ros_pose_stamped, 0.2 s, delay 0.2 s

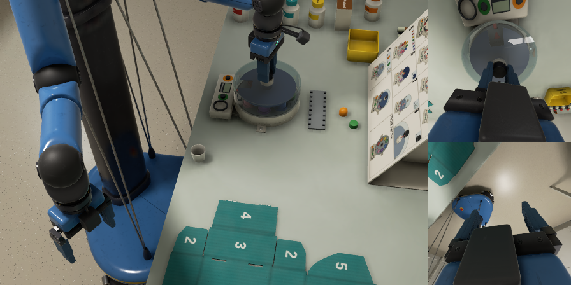R 412 -442 144, 0 0 -100, 0 -100 0, 94. L 368 187 110, 0 0 -100, -20 98 0, 30. Base. Camera 1046 -717 1113, -47 48 -75, 75 66 -5
right_pose: {position: {x: 0.4116, y: -0.4420, z: 0.1438}, orientation: {x: -1.000, y: 0.000, z: 0.000, w: 0.000}}
right_gripper: {position: 0.0940}
left_pose: {position: {x: 0.3675, y: 0.1873, z: 0.1100}, orientation: {x: 0.102, y: -0.995, z: 0.000, w: 0.001}}
left_gripper: {position: 0.0297}
base: {forward: 0.0000, left: 0.0000, turn_left: 0.000}

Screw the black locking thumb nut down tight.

right_pose: {position: {x: 0.4115, y: -0.4418, z: 0.1440}, orientation: {x: -1.000, y: 0.000, z: 0.000, w: 0.000}}
left_pose: {position: {x: 0.3677, y: 0.1872, z: 0.1097}, orientation: {x: 0.103, y: -0.995, z: 0.000, w: 0.001}}
left_gripper: {position: 0.0425}
base: {forward: 0.0000, left: 0.0002, turn_left: 0.000}
